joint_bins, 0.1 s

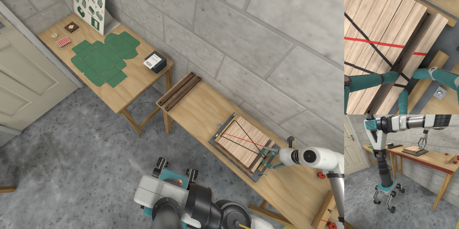R joints 93 100 -91 113 -81 80 -55, 377 -420 879, 8 20 -98, -38 -90 -22, 26, tips 0 -11 198, 18 14 200, -18 14 200. Torso joints 285. Base. Head 20 69. Camera 106 8 1784, 34 13 -93, 34 -94 -1

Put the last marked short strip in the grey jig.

128 128 128 128 128 128 128 38 128 127 128 129 129 127 127 129 127 128 128 128 128 128 128
